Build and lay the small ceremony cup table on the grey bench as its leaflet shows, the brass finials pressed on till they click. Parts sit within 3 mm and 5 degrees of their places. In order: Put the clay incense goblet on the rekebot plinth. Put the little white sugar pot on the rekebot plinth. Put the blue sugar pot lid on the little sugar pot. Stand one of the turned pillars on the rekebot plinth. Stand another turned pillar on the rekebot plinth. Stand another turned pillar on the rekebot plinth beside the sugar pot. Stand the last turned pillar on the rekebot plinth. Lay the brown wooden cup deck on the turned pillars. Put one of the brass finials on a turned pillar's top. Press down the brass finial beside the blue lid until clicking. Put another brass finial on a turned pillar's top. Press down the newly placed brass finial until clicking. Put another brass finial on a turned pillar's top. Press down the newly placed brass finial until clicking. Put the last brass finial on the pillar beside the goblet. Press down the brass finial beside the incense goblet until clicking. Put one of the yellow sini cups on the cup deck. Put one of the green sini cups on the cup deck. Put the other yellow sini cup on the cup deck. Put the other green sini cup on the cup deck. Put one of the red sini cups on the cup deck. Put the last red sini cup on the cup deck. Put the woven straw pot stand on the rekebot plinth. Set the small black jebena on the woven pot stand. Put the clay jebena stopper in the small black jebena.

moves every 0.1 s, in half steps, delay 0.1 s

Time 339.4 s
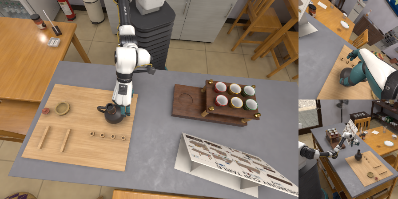C566 R484650309500600500484500401074t515502624i524591626m506591625r490540566l479539560e479646399

hold
R478496505500502500500t500496500i500504500m500504500
R451496509500504500500t500489499i500509500m500512500
R418496512500506500500
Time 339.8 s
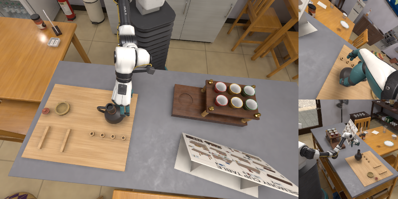C566 R478650309500600500483500401089t515495624i524598626m507599625r490540566l479539560e476647399

R399496515500508500500t500493500
R389496515500510500500i500503500
R384498516500510500500
R386500515500508500500
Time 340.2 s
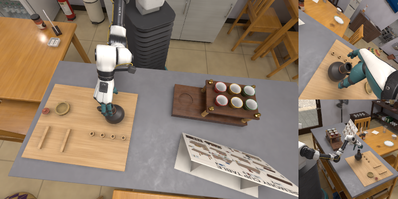C566 R456651312501600500477500403096t515491624i524603625m507603625r490540566l479539560e458649400

R383506514500508500500
R386512515500510500500
R384518516500510500500
R389524515498510501500
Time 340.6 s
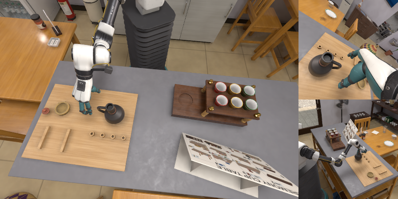C566 R437653314501600500472500404096t515491624i524603625m507603625r490540566l479539560e437647406

R389528515498508501500
R393536514500508500500
R393540514500508500500
R395546513500510500500
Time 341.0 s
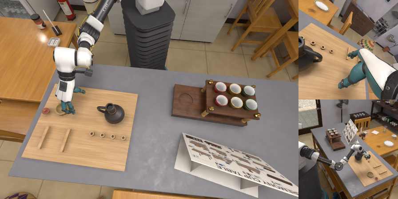C566 R415661316500600500466500406096t515491624i524603625m507603625r490540566l479539560e420642415

R398550513498510501500
R399552515498508501500
R399554515498508501500
R400552513500508500500
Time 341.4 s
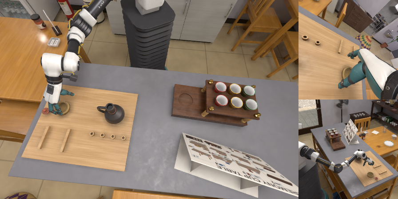C566 R395671318500600500461500408096t515491624i524603625m507603625r490540566l479539560e410637421

R410550513500508500500
R438546509
R467540506498504501500
R488522504
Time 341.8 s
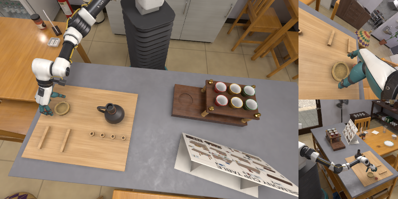C566 R381681319501600500458500409096t515491624i524603625m507603625r490540566l479539560e411638420

hold
hold
R504496505
hold
R504504505
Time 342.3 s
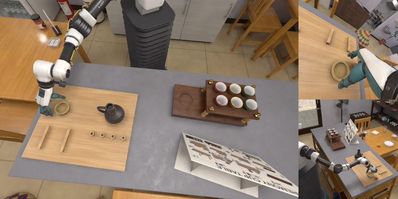C566 R381683319500600500457500410096t515491624i524603625m507603625r490540566l479539560e412638421

R504516505
R505530506
R505538506
R504536505
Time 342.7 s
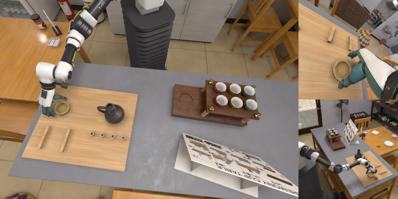C566 R381688320500600500457500410096t515491624i524603625m507603625r490540566l479539560e413641421

R504530505
R503516503
R503506503
R503498503
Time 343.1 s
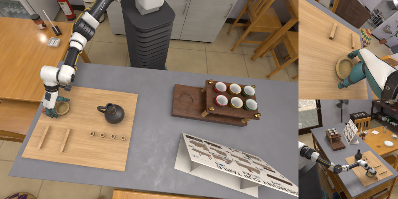C566 R381693320500600500457500410096t515491624i524603625m507603625r490540566l479539560e415643420

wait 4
R501494504
hold
R504494505
R504494505
hold
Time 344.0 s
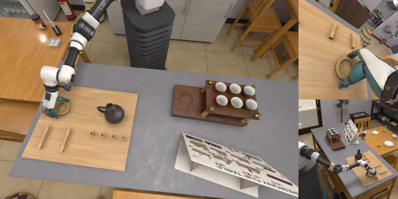C566 R381693320500600500457500410096t515491624i524603625m507603625r490540566l479539560e415643420

hold
Rt500507500i500497500m500494500
hold
Ri500497500m500494500
Rt500505500i500496500m500495500
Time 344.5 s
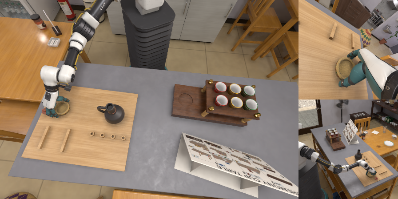C566 R381693320500600500457500410086t515497624i524599626m506598625r490540566l479539560e415643420

Rt500507500i500496500m500495500
Rt500507500i500496499m500495500
Rt500501500i500497499m500499500
Rt500505500i500499500m500498500
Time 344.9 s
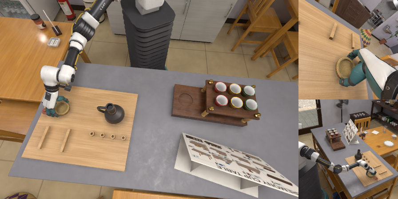C566 R381693320500600500457500410079t515501624i524595625m506595625r490540566l479539560e415643420

Rt500513501i500497501m500495500r500500498l500501498
Rt500520500i499494501m500492500r500500497l501500497
Rt500521500i499491501m500490500r500500497l501501497
Ri499490501m500488500r500500497l501501497
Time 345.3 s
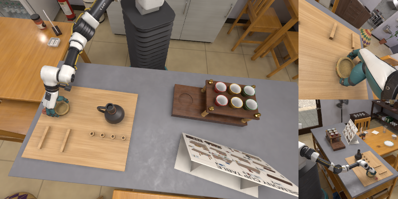C566 R381693320500600500457500410077t515503624i524595625m506595625r490540564l479539558e415643420

R507486505500498500500r500500497
R517468505500496500500r500500497l500500498
R538448505500492500500r500500497l500500498
R566436508500486500500
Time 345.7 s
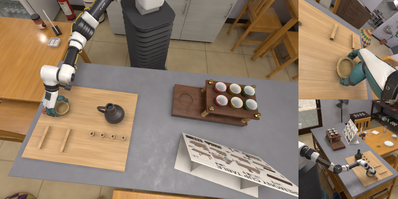C566 R383690320500600500459500409077t515503624i524594625m506594625r490540560l479540555e412641422

R591432511500480500500r500501497l500501498
R602430512500478500500
R602430512500478500500
R601428511502478499500t501520499r500501499l500501498
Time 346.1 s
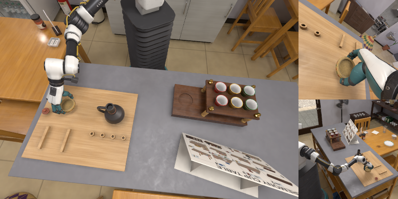C566 R400677321499600499470499405077t515503624i524594625m506594625r490541557l478541552e405634427

R601430511502478499500
R602428508500478497500
R602430508499478498500r499501499
R602430508500476500500
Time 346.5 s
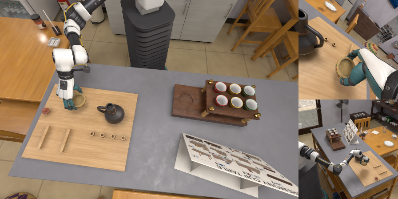C566 R419664323500600500485500401077t515503624i524594625m506595625r490542557l478542551e406633424

R603432510500476500500
R606434510502476499500
R606442510502478499500
R610448509500476500500
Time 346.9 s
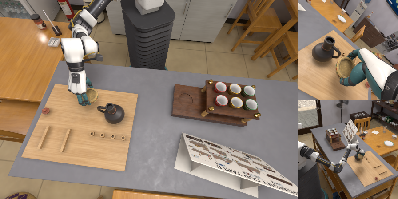C566 R439652324500600500500500400077t515503624i524594625m506595625r490542556l478542551e419642416

R614454508500476500500
R616462510500474500500
R618470510500474500500
R617478511500474500500
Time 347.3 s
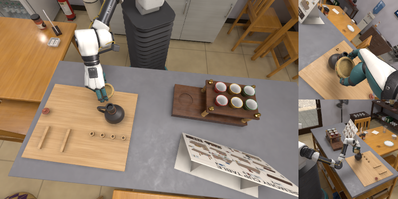C566 R461644326500600500517500401077t515503624i524594625m506595625r490542556l478542551e441649406

R620486511500474500500
R620496511501474502500
R620508511501474502500
R620516511500474500500
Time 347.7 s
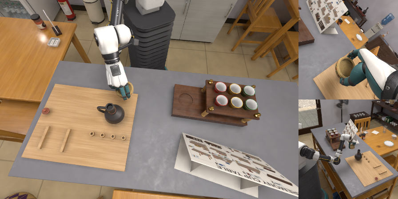C566 R487643327500600500536500407077t515503624i524594625m506595625r490542556l478542551e465652402

R617524511499474498500
R614530511499474498500
R611538511500474500500
R610544509500476500500
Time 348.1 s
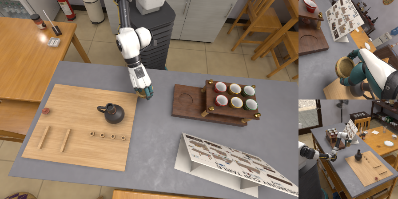C566 R507648329500600500550500413077t515503624i524594625m506595625r490542556l478542551e484655405

R608548510500476500500
R607550511500478500500
R606550510497478500500
R608552510497476500500
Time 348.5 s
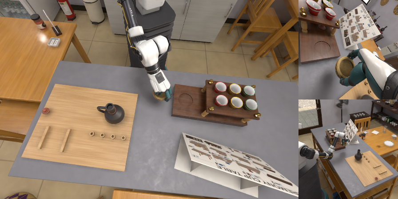C566 R528659330500600501563501422077t515503624i524594625m506595625r490542556l478542551e498656410

R607552511499476498500
R607552511500476500500
R603550510500478500500
R602548508499478498500
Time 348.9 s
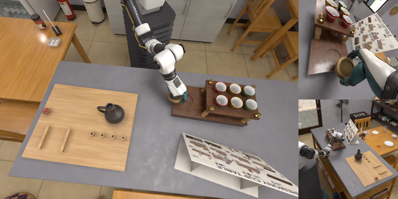C566 R549669332500600500575500434077t515503624i524594625m506595625r490542556l478542551e509653414

R583546507499482498500
R552542507
R522532505499496498500t502520500r500501500
hold
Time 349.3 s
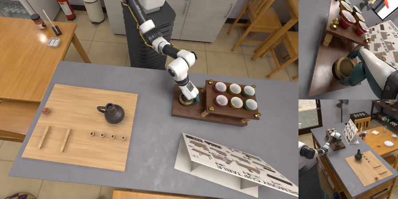C566 R563679333500600501581500442077t515503624i524594625m506595625r490542556l478542551e513651416

hold
hold
hold
hold
hold
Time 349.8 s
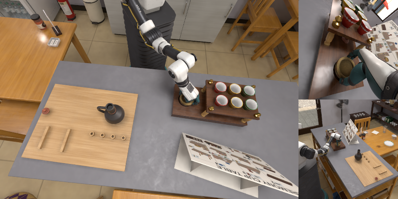C566 R563680333501600500581500442077t516503624i524594625m506594625r490543556l478542551e513651416

R501498502
R500498500
hold
Rt500520499
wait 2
R498506504
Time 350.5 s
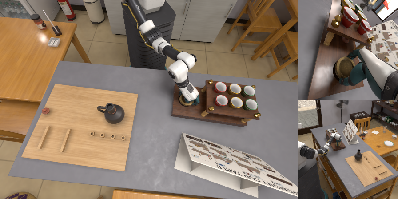C566 R563680332501600500581500442077t516503624i524594625m506594625r490543556l478542551e513651416

R495514507
R495520507
R498516504
R501510502
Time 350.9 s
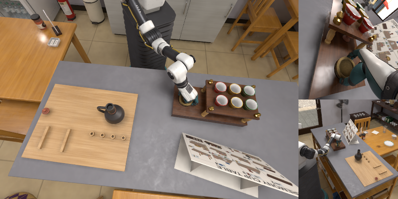C566 R562684333501600500581500442077t516503624i524594625m506594625r490543556l478542551e512653417

R501502502498500501500
Rt499520500m500490499
hold
hold
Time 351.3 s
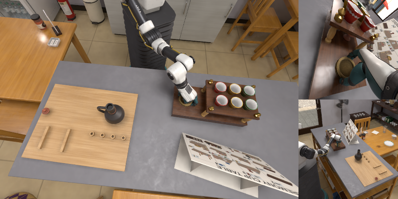C566 R562684333500600500581500442077t516502624i524594625m506594625r490543556l478542551e512653417

Rt499510500i500496501m500495500
Rt500501500i500501500m500500501
Rt500498500i500502500m500502500
Rt500496500i500504500m500504500
Rt500489500i500510499m500510500r500499502l500499501
Rt500485498m500510500r500500504l501498505
Rt499488497m500510500r500499504l500499504
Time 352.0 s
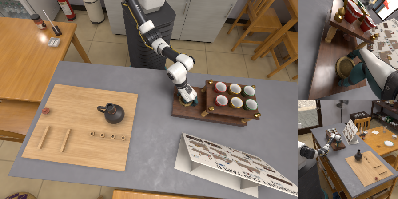C566 R562685333500600500581500442096t516490624i524605625m506599626r490542558l478541552e512653417

Rt499496499m500511499r500498506l501498504
Rt499501500m500512499r500498505l500499504
Rm500513498r500499504l501499504
Rm500514498
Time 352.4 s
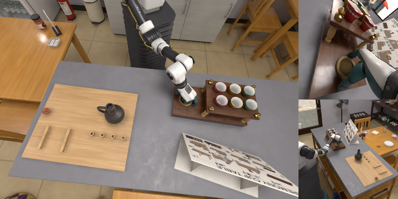C566 R561685333500600499581500442096t515487622i524606624m506600626r490540564l478539558e512653417

Rm500515498r500500502
Rm500516497r500500501l500500501
Rm500517497
Rm500518496
Rm500519496
Rm500520496
hold
Rm500521495
Rm500521495
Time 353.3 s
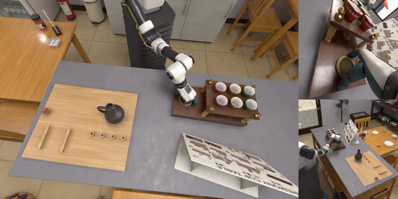C566 R561684333500600499581500442096t515488623i524606624m506603626r490540566l478539560e512653417

Rm500522494
Rm500497500
Rm500486504
Rm500486504
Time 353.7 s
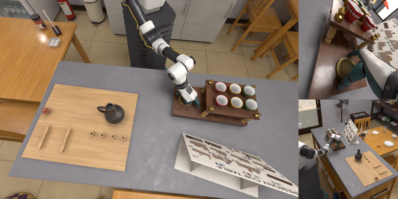C566 R562685333500600500581500442096t515487623i524606624m506615623r490540566l478539560e512653417

R498496504m500492502
Rm500496501
Rm501497501
hold
Rm501497500
Rm500497500
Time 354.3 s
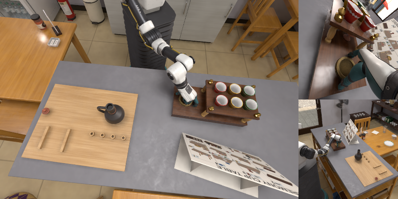C566 R562685333501600499581499442096t515487623i524606624m506606625r490540566l478539560e512653417

Rm500497500
hold
hold
hold
hold
hold
Rm500497501
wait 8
Rm499498501
hold
hold
hold
hold
hold
Rm500498500
R496488501
R489470499
R467452494m500499500
R435442486m500501500
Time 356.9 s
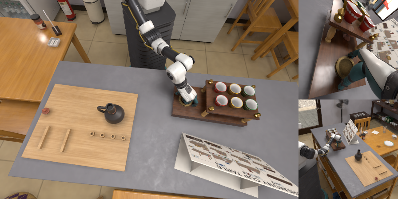C566 R559680332500600500582500442096t515487623i524606624m506605626r490540566l479539560e511653416

R407442480m500502500
R394444477
R394444477
R394444477
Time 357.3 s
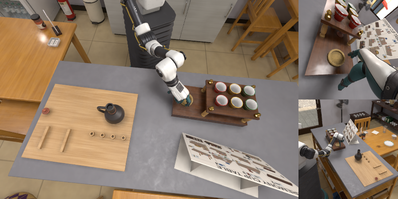C566 R540670327500600499581499442096t515487623i524606624m506606626r490540566l479539560e500654410

R394442477
R394446477
R392448477
R390452475
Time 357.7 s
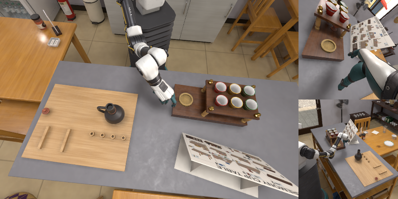C566 R519660322500600499581499442096t515487623i524606624m506606626r490540566l479539560e485651402

R389454477
R389458477
R389462477
R387462475
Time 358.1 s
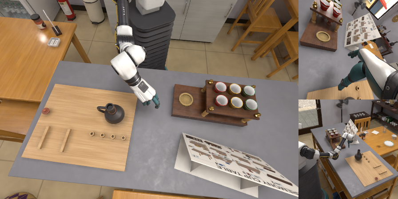C566 R500653318500600500582500442096t515487623i524606624m506606626r490540566l479539560e468645397

R387464475
R386466476
R387468475
R389468477
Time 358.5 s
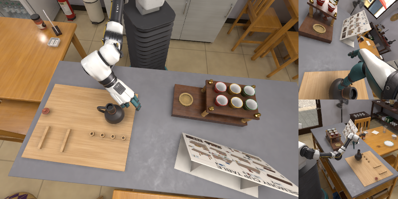C566 R477647312500600500582500442096t515487623i524606624m506606626r490540566l479539560e456635394

R408480482
R438498491
R472510497
hold
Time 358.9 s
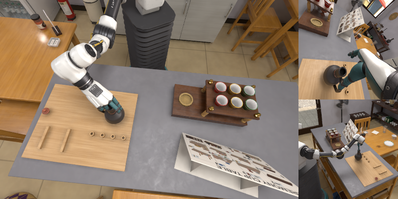C566 R461646308500600500582499442096t515487623i524606624m506606626r490540566l479539560e451628392

R500500503
hold
hold
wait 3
R502496506
